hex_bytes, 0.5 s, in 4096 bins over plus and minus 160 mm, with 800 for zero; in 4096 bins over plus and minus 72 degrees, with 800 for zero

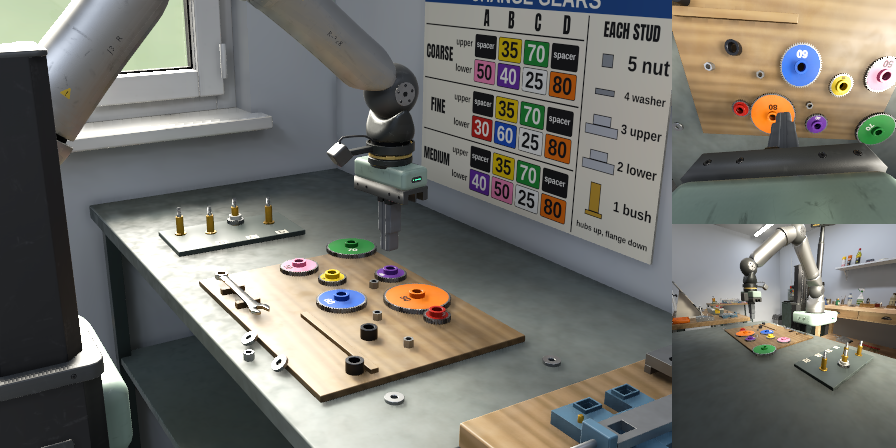R 75 401 1119, 0 100 0, -61 0 80, 0. Base. Camera 506, 0 32 95, 100 1 0

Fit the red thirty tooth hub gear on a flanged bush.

7E772274C800800800B8E800800800
